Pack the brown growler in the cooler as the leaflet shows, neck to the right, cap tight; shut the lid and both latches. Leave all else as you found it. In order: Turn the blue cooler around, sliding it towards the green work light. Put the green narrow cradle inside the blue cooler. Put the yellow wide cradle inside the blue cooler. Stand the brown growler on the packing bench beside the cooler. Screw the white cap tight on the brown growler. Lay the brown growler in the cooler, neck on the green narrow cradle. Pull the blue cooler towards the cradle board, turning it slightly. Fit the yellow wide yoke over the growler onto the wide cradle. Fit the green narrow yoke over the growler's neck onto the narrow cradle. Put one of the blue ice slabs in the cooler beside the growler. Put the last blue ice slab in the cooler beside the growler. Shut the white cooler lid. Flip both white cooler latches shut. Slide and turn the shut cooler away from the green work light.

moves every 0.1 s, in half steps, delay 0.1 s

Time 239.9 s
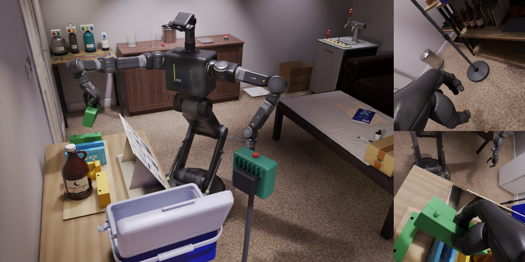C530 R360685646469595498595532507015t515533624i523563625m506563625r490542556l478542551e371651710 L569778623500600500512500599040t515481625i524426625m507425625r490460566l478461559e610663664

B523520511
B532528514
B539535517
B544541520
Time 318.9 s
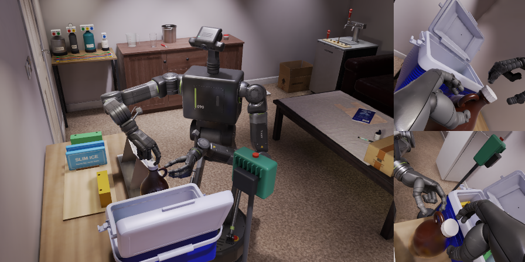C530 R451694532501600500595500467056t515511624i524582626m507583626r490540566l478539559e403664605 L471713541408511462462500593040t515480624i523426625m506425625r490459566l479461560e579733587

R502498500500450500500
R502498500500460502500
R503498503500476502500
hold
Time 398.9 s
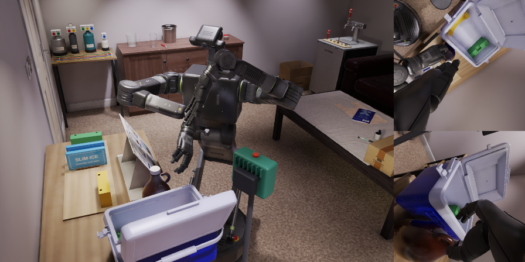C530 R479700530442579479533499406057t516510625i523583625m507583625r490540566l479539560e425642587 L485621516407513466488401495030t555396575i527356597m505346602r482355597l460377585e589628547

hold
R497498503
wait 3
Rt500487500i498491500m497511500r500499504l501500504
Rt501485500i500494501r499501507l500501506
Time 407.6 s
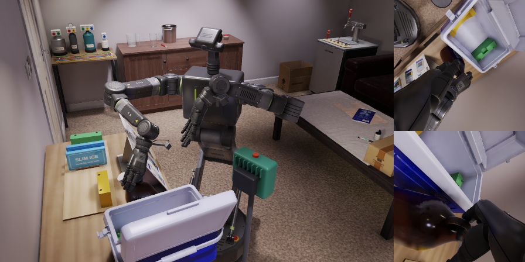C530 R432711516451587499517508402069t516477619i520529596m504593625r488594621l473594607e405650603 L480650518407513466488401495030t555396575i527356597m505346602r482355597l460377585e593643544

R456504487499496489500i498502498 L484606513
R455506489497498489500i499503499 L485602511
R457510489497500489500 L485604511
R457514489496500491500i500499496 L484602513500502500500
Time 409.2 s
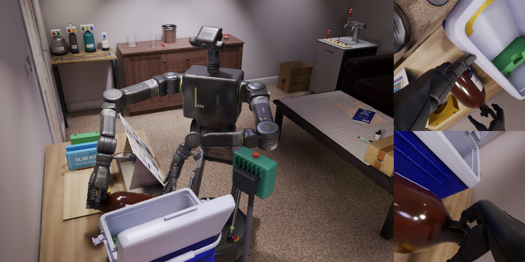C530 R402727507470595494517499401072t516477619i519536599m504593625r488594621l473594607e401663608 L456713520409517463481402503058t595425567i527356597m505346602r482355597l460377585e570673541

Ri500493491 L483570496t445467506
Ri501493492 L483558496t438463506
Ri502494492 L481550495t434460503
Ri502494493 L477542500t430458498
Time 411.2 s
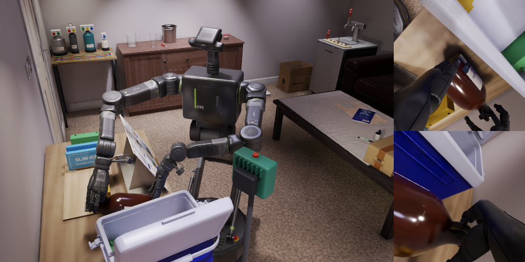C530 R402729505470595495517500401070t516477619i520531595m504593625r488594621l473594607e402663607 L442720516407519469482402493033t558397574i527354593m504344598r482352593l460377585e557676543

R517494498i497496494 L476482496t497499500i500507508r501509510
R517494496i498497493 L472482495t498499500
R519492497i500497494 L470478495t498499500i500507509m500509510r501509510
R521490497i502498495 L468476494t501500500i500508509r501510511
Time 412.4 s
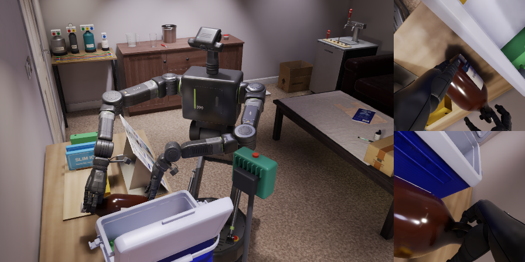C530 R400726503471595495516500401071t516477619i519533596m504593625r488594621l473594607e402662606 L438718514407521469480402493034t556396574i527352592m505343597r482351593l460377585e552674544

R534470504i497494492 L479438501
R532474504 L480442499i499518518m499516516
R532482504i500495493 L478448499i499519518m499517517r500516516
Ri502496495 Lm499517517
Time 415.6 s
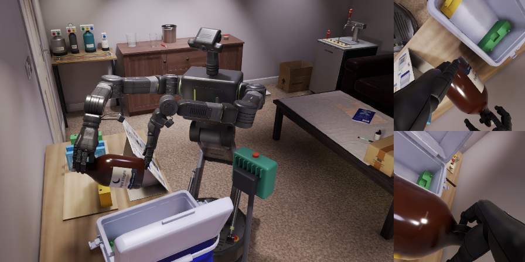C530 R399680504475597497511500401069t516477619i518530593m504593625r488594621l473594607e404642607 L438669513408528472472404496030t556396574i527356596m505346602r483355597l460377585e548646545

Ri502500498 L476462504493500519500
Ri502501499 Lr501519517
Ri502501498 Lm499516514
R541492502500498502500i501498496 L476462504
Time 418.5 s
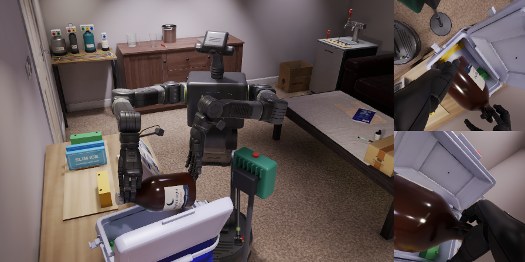C530 R452677463485599497529502404074t516477619i521539602m504593625r488594621l473594607e426640563 L487662481419535453464407492029t556396574i528356597m506347602r484356598l460377585e578640545

Ri499493491 Lm499512511r500514513
Ri499493491 Li498522518m499512511
Ri498493491 Lm500511511
Lr502513512
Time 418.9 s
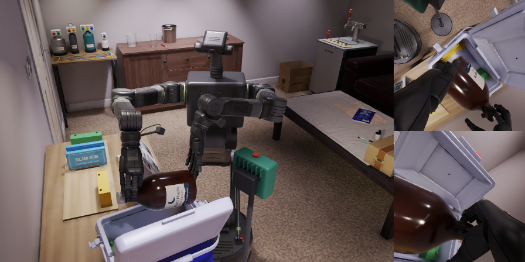C530 R449677465485599497528501404073t516477619i520538600m504593625r488594621l473594607e426640563 L484662483419536453464407492030t556396574i526356596m504347602r482356599l460377585e576641545

Ri498493491
R538486514i498493491 Lr502513512
hold
Ri499494491
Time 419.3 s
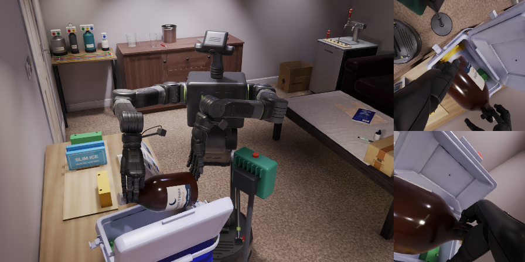C530 R450677464485599497529502404072t516477619i519535598m504593625r488594621l473594607e426640563 L485662482419536453464407492030t556396574i526356596m504347602r482355598l460377585e577641545

Ri500494491 Li500522518
Ri501494491 Lm501511511
Ri502494492 L476470498
Ri502494493 L474470498
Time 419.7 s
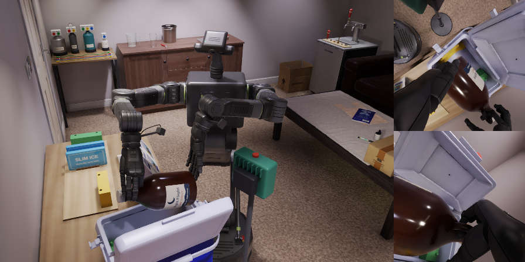C530 R450677465485599497529501404071t516477619i520533596m504593625r488594621l473594607e426641563 L485662482419536453464407492030t556396574i526356596m504346602r482355597l460377585e577641545

L471468499
Ri500494493 L469468500i500523519m501512511
Ri498494492 L469468500
L469470500i500524520
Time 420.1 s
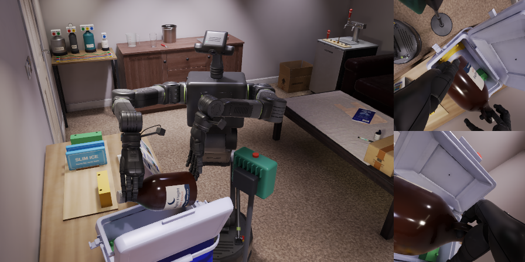C530 R450677465486599497529501404071t516477619i521533598m504593625r488594621l473594607e425641563 L484662481419536453463407492031t556396574i527355595m505346601r483354596l460377585e575640545

Ri497494491 L471470499
Ri497494491 Li499525520
Ri498494491 Lm500513513r501516515
Ri500495492
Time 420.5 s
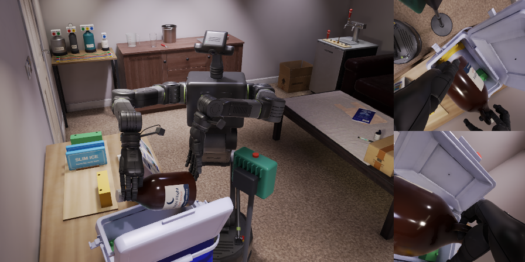C530 R450677465486599497529501404069t516477619i518531595m504593625r488594621l473594607e425641563 L484662481419536453463407492031t556396574i527355595m505346601r483354596l460377585e575640545

Ri502497494 Li499525520r501517516
Ri502500496 L470468503i499526521m500514513
Ri502502498 L469468500
Ri502502499 L467468500r501518516
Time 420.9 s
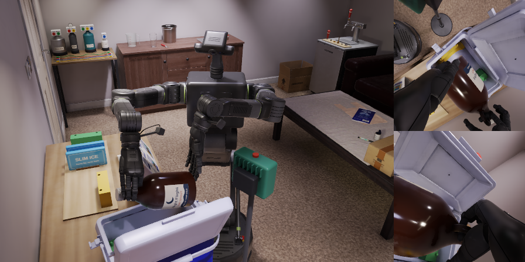C530 R449677465486599497529501404071t516477619i519533596m504593625r488594621l473594607e425641563 L484662481420537453463408491031t556396574i527355595m505346601r483354596l460377585e574640545

L465468500m500514514
Ri501495494 L465468500i499527522
Ri500493492 L465468500i499528522m500515514r501518516
Ri498493492
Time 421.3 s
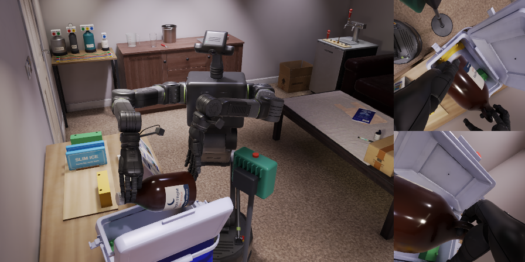C530 R449677464486599497528502404073t516477619i521538601m504593625r488594621l473594607e425641563 L483662481420537453462408491031t556396574i527355594m504345601r482354596l460377585e573640545

Lm500516515r501519517
Ri498493491
Ri498493491
Ri498493491
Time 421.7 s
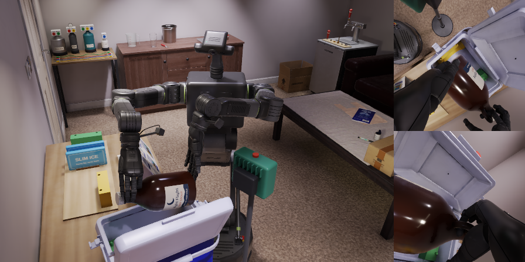C530 R449677464485599497528502404073t516477619i520537600m504593625r488594621l473594607e426641563 L483662481420538453462408491031t556396574i526355595m504346601r482354596l460377585e573640545

B503501500
Ri499494491 Lm500516516r501520518 B512504498
Ri500493491 Li500528522m501517516 B522508496
B527510495
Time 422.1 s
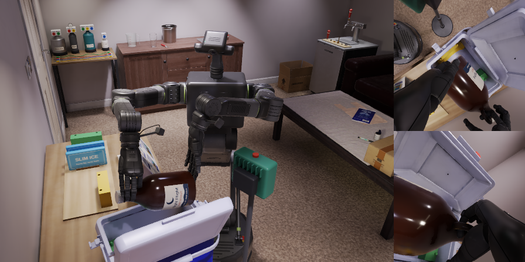C530 R449676463486599497528501404071t516477619i519534597m504593625r488594621l473594607e427641559 L483661480420537453462408491031t556396574i526355595m504346601r482354596l460377585e573640541

Ri502494492 Lm501516515r502521518 B521507497
Ri502494493 L470472495i501528522m501517515
Lr502521518
Ri500493492
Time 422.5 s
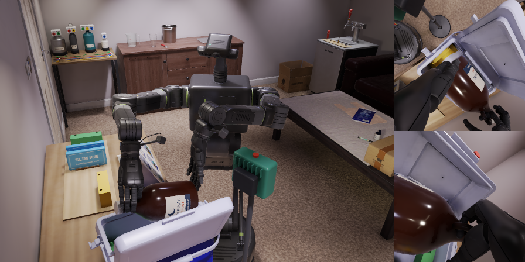C530 R451678452486599498527503404071t516477619i521534598m504593625r488594621l473594607e427641554 L486663468420538454462408491030t556396574i528355595m506346601r483354596l460377585e575640535

Ri498493491 Lm499517516
hold
Ri498494491 Lr501522518
Ri497494491
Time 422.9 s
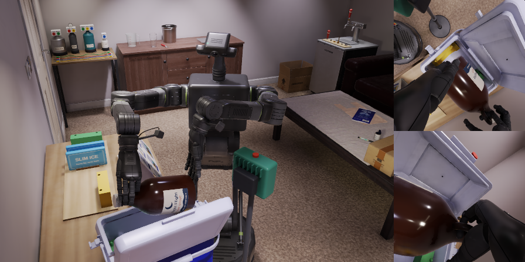C530 R449676457486599497527501404071t516477619i519533597m504593625r488594621l473594607e428641555 L483661473419538454462408492030t556396574i527356595m504346602r482354597l460377585e574640535

Ri497494491
Ri498494491 Lm500518516r501522519
Ri501495491 Li499527521
Ri502497493
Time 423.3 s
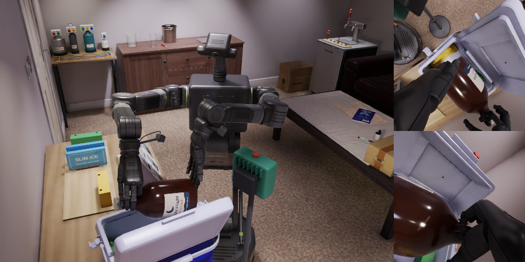C530 R450677456486599497527501404069t516477619i517530594m504593625r488594621l473594607e427641555 L484662471419538454462408492030t556396574i527356596m505347602r483354596l460377585e575640535

R542490513i502499496 L465470501487500517500r501523519
R541492510500494502500i502500497 L463472501
R532494512500492502500i502500498 L452472509485498517500r501523519
R525494516500490500500 L443472515482496514500e471486509
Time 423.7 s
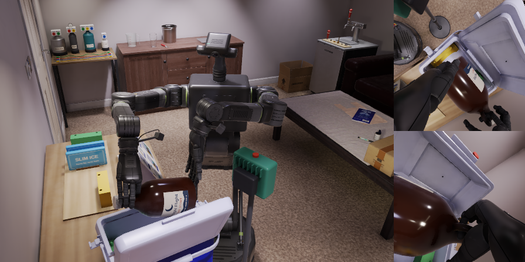C530 R449677456486599497528501404071t516477619i520534597m504593625r488594621l473594607e427641555 L483662472420538454461408491030t556396574i527356596m504347602r482355597l460377585e573639535

R520500519500488500500i501494493 L435478519483496512500m500517515e462484511
R519508521500488498500i499493491 L437486519483496512500e463490509
R526524519500490498500i498493491 L448502512486498513500
R536538513500492498500 L460512502486500513500
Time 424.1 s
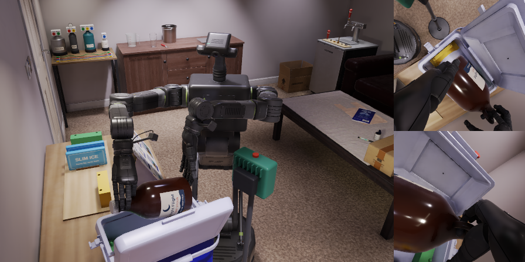C530 R444680457488599498531501405073t516477619i521537600m504593625r488594621l473594607e424644556 L477664476424539449458409493030t556396574i526356596m503347602r482356598l460377585e569637537

R545544511501492496500i498493491 L470518495489502512500i501527521
R549546512503494497500i497494491 L475520492489502512500
R546544514501494496500 L473522493489502512500m502516514r503521517
R546544516501494496500i498494491 L470522495489504512500i502527521
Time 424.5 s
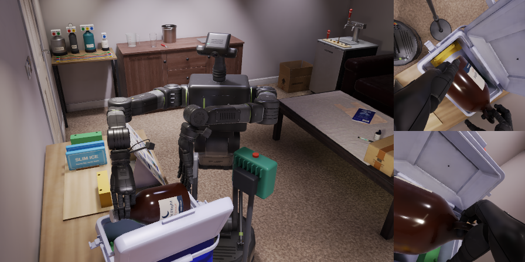C530 R445691457492600500532502405072t516477619i519535598m504593625r488594621l473594607e422650556 L476674476426543449455411491030t556396574i526356596m503347603r481356598l460377585e568640536

R544546515501494496500i500494492 L470520497488504514500r503520517
R546546516501494496500i501494493 L470522495489502512500m502516514
R548544514500494498500i501494494e505520495 L472520495489502512500
R548540514500494498500i502494494e508514494 L475518494489504512500e484536496
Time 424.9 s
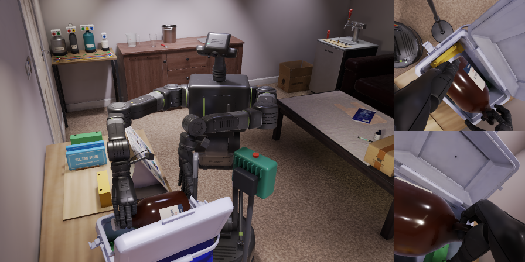C530 R445703458496600501532502405071t516477619i520533597m504593625r488594621l473594607e421655557 L476685476427546450452413489030t556396574i527356596m504347603r482356598l460377585e567645535

R548538514500494498500 L474516496488504514500m502515513
R550534515500494498500 L474514498488504514500r502520517
R550532515500494498500i499493491 L474514498489504512500
R548530514500494498500i498493491 L472510497
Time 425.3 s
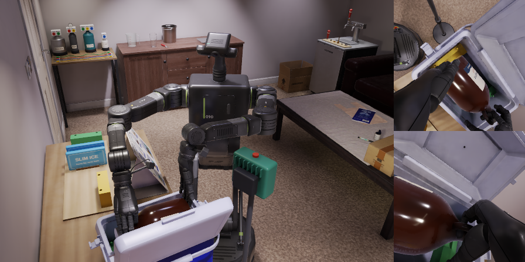C530 R446713458498600502532503405071t516477619i521534599m504593625r488594621l473594607e421659556 L477694476428548451450414489029t556396574i527356596m505347603r483356598l460377585e567650534

R546528514500494498500 L470506495489502512500
R546524514501494496500i497494491 L470504495r501519516
R547518512i497494491 L470498495491504512500i500526520
R547512512500496498500i498494491 L470492495m501515513
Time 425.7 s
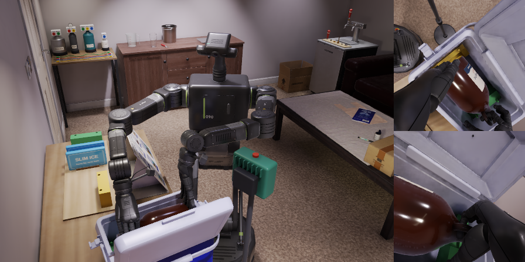C530 R446720458501600504533503406070t516477619i518531596m504593625r488594621l473594607e422663556 L477700476429551451448415487029t556396574i527357597m505348603r483355598l460377585e566653534

R547506512i500495492 L468486494488504514500
R545500511500494500500i502497494 L470484495488502514500
Ri502500497
Ri502502498 Li500525520m501515514
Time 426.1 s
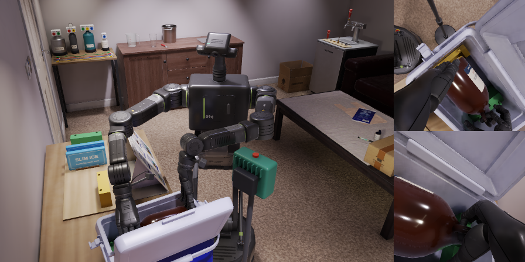C530 R446723458502600504533503406069t516477619i518530595m504593625r488594621l473594607e422665556 L477702476430552451447416487029t556396574i527357597m505348603r483355598l460377585e565654535

R547488512i502502499
Ri502500496 Lm500514513
Ri501494492 Lm500514513r501518515
Ri499493491
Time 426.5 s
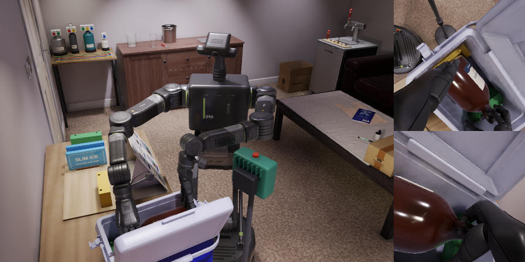C530 R447723459501600504533504406074t516477619i521539601m504593625r488594621l473594607e423665556 L477702476430552451448416487030t556396574i527356596m504347603r482356598l460377585e565654535

R543490511498496500500i499493491 L470478495
R543494511 L473482493488506516500i500526521m501513513
R543500511498498501500i498493492 L473488491488508516500r501517514
R545502509 L476492490488510516500i500527521
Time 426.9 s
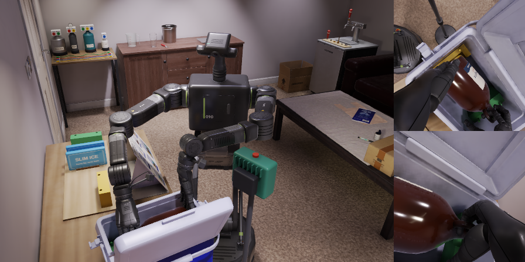C530 R446724458502600504531504405074t516477619i521539600m504593625r488594621l473594607e423665556 L477703476429551452448416487030t556396574i526356596m504347603r482356599l460377585e565655535

R545504509498498501500i498493493 L476492490r502516514
R547504512i498493493 L475490492486508515500m502514513
R548502514498496501500 L476490496
R550502515i498493493 L478490499i501527521r502516514
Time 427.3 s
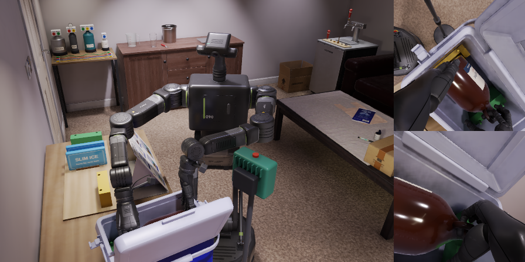C530 R446727458501600504529503404073t516477619i520537599m504593625r488594621l473594607e423667556 L477707475428551453447416489030t556396574i526356596m504347603r482356598l460377585e566657534

R552502515i499493493 L477488500487504517500m502513512
R552502515i500493492 L477488500i501526520r502515514
R552504515500494500500i501493491e511498490 L475486500490504516500m502512511r502515514
R550506513500494498500i502493491 L472484497491504512500
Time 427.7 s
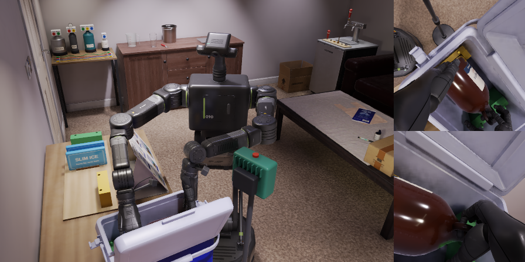C530 R448730459501600504529503404071t516477619i520533598m504593625r488594621l473594607e422667556 L479710476427550453448415490030t556396574i527356596m504347603r482355598l460377585e568659534

R547506510501494494500 L467482494492504508500m502512511
R543506509502494492500 L461482492492504506500
R541506510502496492500i499494491 L458482494494504507500
R541504510502496492500i498494491 L460482494494504507500m501512511r501516514
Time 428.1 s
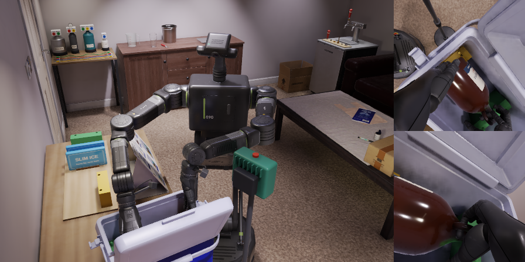C530 R448734459505600505529504404071t516477619i521533598m504593625r488594621l473594607e423670556 L478712475430554454445418488030t556396574i527356596m505347602r483355598l460377585e564659535

R545500509501494494500 L464482497492504508500
R543498509503494497500i497494491 L467482498492504508500
R539494508i497494491 L475484500493504511500
R533496510500496500500i498495491 L483486502495504511500i499525519m500511510
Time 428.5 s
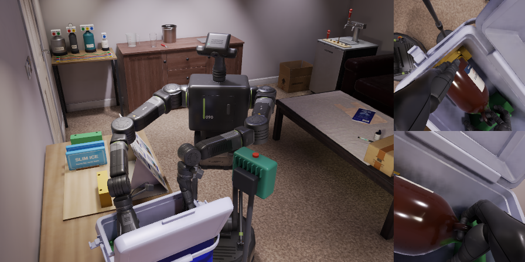C530 R448736459509599507529504404070t516477619i518531595m504593625r488594621l473594607e425672555 L477713475432558455441421486029t556396574i528357597m505348603r483356598l460377585e560659536

R526496513500498500500i500495492 L491488504496504509500
R517498513i502497494 L495490505496502507500m500509508r500513511
R511500513i502498497 L497492505497502505500m500506506
R507502512499500504500i502499500 L500494506497502503500i499521515m500504504r500511509
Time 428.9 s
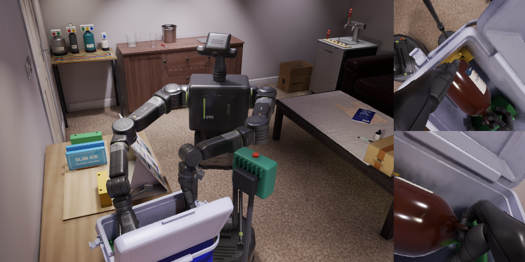C530 R447736459511599507529504404070t516477619i519530593m504593625r488594621l473594607e425673555 L479713476432559457441421485023t556396574i527363603m505353608r483361604l460377585e561659535

R505502512i502499501 L500496506497502503500i499520513
R503504511i501498502 L499496504497500503500m500499499r500506505
Ri499498501 Li499514510m499500500r500503502
Ri498497499 Li499513509m499498498r501501501
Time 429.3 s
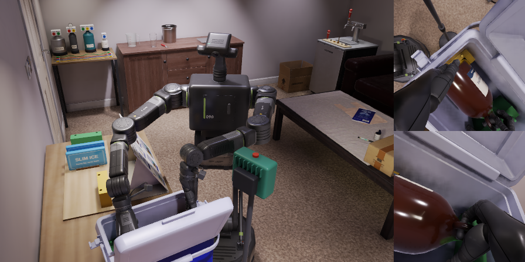C530 R446737460510599507528504404070t516477619i521532597m504593625r488594621l473594607e424673556 L480714476433560457440421485019t556396574i527367607m505357612r483366608l460377585e562659535

Ri498498496 Li498510507m499497497r501500500
Ri498498494 Li498508506m499495496r500499499
R507500506i498499495 Li498507505m499494495r500497498
R505498503i499499495 L497490503i498506504m499494494r500496497
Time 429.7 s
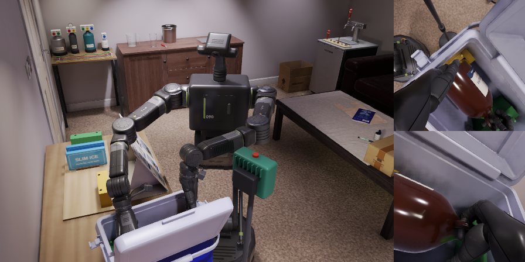C530 R446737460509599507528504404070t516477619i518531594m504593625r488594621l473594607e424673555 L480714476432559456440421485022t556396574i527366606m504352608r483363605l460377585e562660535

R505498497500500500500i500499497 L499484504500502502500i498504503m499494494r500493493
R504496491i501499499 L501478504i498503503m499495494r500493493
R503494486i502500503 L503474503i499503502m499494493
R506494483500502500500i502501505 L506470501500500500500i500502502m500495494
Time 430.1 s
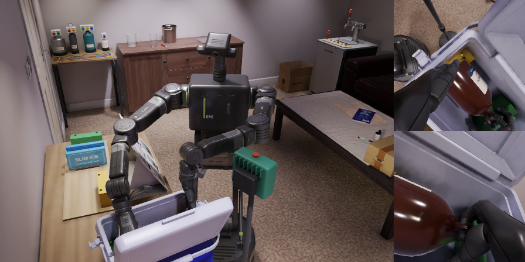C530 R446737457510599507528504404069t516477619i520530594m504593625r488593622l473594607e427674553 L479710476431559457441421486024t555396574i525366606m503348603r483355598l460377585e562658535

R511494480i502503506r499502500 L508464502i500501500m500494492
R515488481i501503505r499501500 L508454502i501493494m501495493
R514480485i500502502 L506444501i501492492
R510466492i499499498 L506438501i501492492m501497496
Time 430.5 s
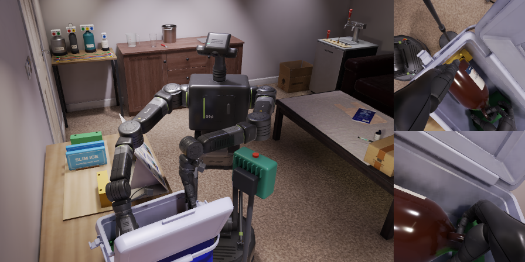C530 R448735453510599507527504404071t516477619i521533599m504593625r487594622l473594607e434673550 L479703476431559457441421485028t555396574i526361602m504345600r483355598l460377585e562654535

R508452502i499498496 L503436503m500498497
R504438507r501500500 L503438503
R501430511e480460507 L499440504
R500418515 L500440502m500503504
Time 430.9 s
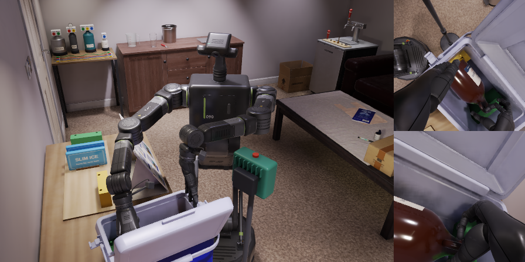C530 R449724453510599507527504404070t516477619i520531595m504593625r488594622l473594607e431668550 L480691476432559457441421485031t555396574i526357597m504343597r483355598l460377585e561648536

R495404519 L500440500m500504505
R494398523 L502440500
R494396523 L500440502
R495408521 L501446502
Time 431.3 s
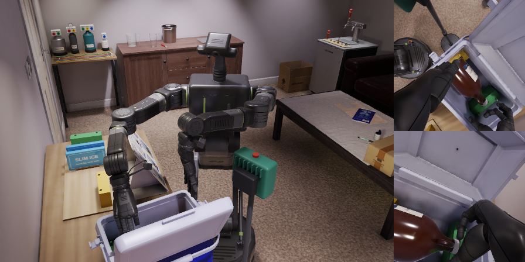C530 R448702458510599506527503404070t516477619i520531595m504593625r488594622l473594607e424658554 L479678475432559457440421485029t555396574i526357597m504347601r483355598l460377585e558642538

R496424517e492460506 L502454500
R499452512 L501472502
L501488502
hold
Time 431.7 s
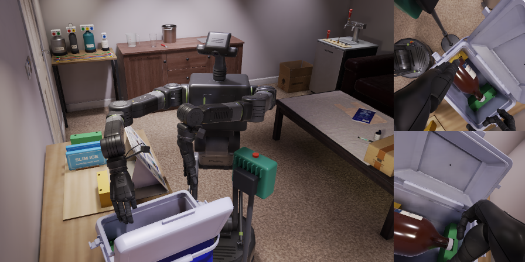C530 R447694459510599507527504404070t516477619i520531595m504593625r488594622l473594607e423652556 L479673476432559457440421485029t555396574i526357597m504347602r483355598l460377585e556639540

hold
hold
R503496503
hold
R506494501 L505496503
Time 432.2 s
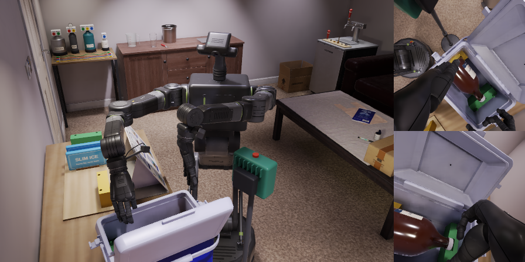C530 R447695459510599507527504404070t516477619i520531595m504593625r488594622l473594607e423652556 L479673475432559457440421485029t555396574i526357597m504347602r483355598l460377585e556639540

R508494502 L506496501
L506496501
hold
hold
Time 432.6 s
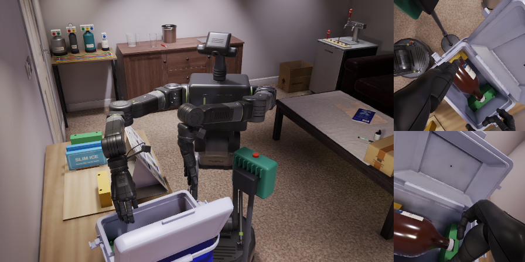C530 R448694459510599507527504404070t516477619i520531595m504593625r488594622l473594607e423652555 L479673475432559457440421485029t555396574i526357597m504347602r483355598l460377585e556639540

Rt499517505i502537528m503503500r500460485l503472502
Rt499515506i503563532m503508501r502445452l507447484
Rt500508503i503564522m502512500r502456447l507448457
Ri502537503r502486462l506476452
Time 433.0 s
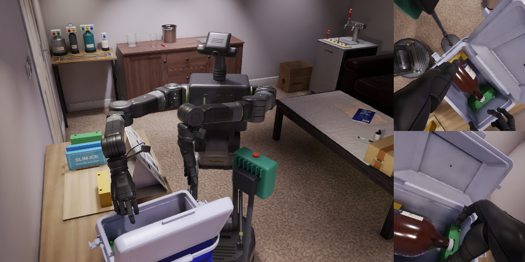C530 R448694459510599507527504404089t515490624i523588628m506601626r489541580l479541591e423652556 L479673475432559457440421485029t555396574i526357597m504347602r483355598l460377585e556639540

Rt500498499i501515497l501497471
Ri501508498
Rr500500499l500500498
Rt500499500l500500498
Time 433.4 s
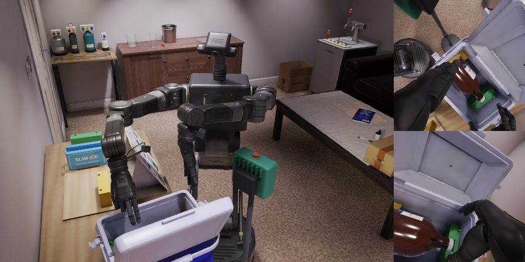C530 R448694459510599507527504404096t515488623i524605625m506606625r490540567l479538562e423652555 L479673475432559457440421485029t555396574i526357597m504347602r483355598l460377585e556639540

hold
hold
R501498504t500504501i500499500m500499500l500501499 L505498505
R497498512498498501500t500511501i500494501m500493500 L510494519499502498500
